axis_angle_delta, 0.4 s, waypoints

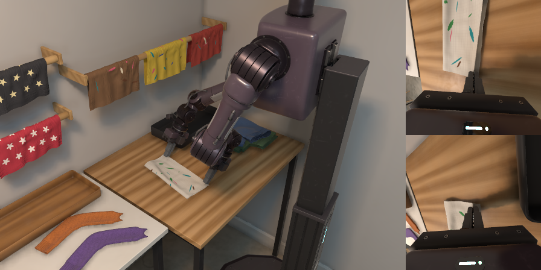R 562 -32 824, 23 39 -89, -20 -88 -44, 2. L 319 23 824, 26 39 -88, -20 -88 -44, 1. Base. Camera -287 1061 1822, 44 -72 -54, -84 -53 3

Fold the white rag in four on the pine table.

right position: -0.2 -0.9 0.1; rotation: 0.55 -0.82 0.12 0.2; gripper: 2.0
left position: -0.2 -1.0 0.2; rotation: 0.99 0.15 0.05 0.1; gripper: 2.0
base: 0.0 0.0 0.0
